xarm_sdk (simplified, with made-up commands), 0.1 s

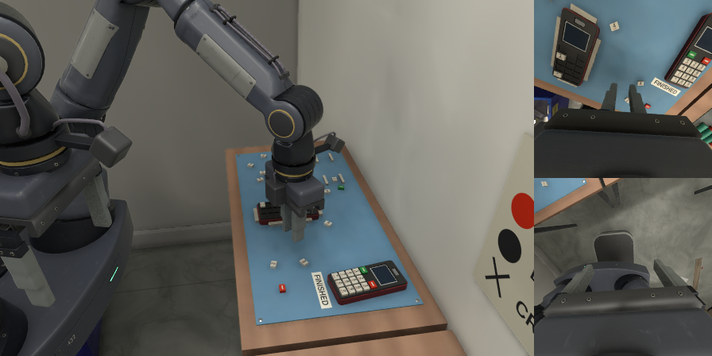R 285 -120 218, 0 0 -100, 0 -100 0, 110. L 500 138 51, 0 0 -100, 63 -78 0, 21. Base. Camera 559 -406 533, -15 81 -56, 99 17 -3
right.set_servo_cartesian([285.3, -120.1, 218.0, 179.9, 0.1, 0.0])
right.set_gripper_position(850)
left.set_servo_cartesian([500.4, 137.7, 51.2, 179.9, 0.0, 39.1])
left.set_gripper_position(164)
base.move(0.0, 0.0, 0.0)

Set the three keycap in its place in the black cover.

right.set_servo_cartesian([285.0, -120.2, 217.9, 179.9, 0.2, 0.0])
left.set_servo_cartesian([522.5, 107.4, 35.4, 179.9, 0.0, 46.6])
base.move(0.2, 0.0, 0.0)
